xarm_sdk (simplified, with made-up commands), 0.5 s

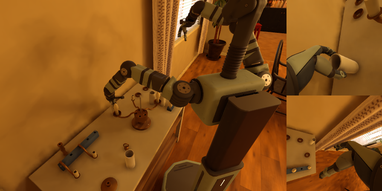R 554 -12 1332, 0 0 -100, 100 0 0, 81, tips 13 -11 103, 20 89 104, 5 90 105, -9 34 55. L 507 535 883, -1 1 -100, -100 0 1, 63, tips 12 -1 104, 20 -78 105, 5 -77 105, -8 -34 55. Base. Camera -432 515 1642, 78 -18 -60, -25 -97 -2
right.set_servo_cartesian([554.2, -12.1, 1331.6, -179.9, 0.1, 90.0])
right.set_gripper_position(850)
right.move_thumb(12.6, -10.6, 103.2)
right.move_index(19.7, 88.9, 104.3)
right.move_middle(5.5, 89.6, 105.3)
right.move_ring(-8.6, 33.9, 55.5)
left.set_servo_cartesian([506.8, 534.7, 882.8, 179.5, 0.5, -90.0])
left.set_gripper_position(669)
left.move_thumb(12.4, -1.3, 104.4)
left.move_index(20.0, -77.5, 105.5)
left.move_middle(5.3, -77.0, 105.2)
left.move_ring(-8.3, -34.0, 55.1)
base.move(0.0, 0.0, 0.0)

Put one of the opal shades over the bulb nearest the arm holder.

right.set_servo_cartesian([554.2, -12.2, 1331.5, -179.9, 0.2, 90.0])
right.move_thumb(12.5, -10.3, 103.3)
right.move_index(19.8, 89.0, 104.3)
right.move_ring(-8.7, 33.9, 56.2)
left.set_servo_cartesian([507.0, 534.9, 882.9, 179.5, 0.6, -90.0])
left.set_gripper_position(540)
left.move_thumb(12.5, -8.9, 104.4)
left.move_index(20.0, -70.9, 105.5)
left.move_middle(5.3, -70.3, 105.2)
left.move_ring(-8.3, -33.7, 54.7)
base.move(0.0, -0.3, 0.0)
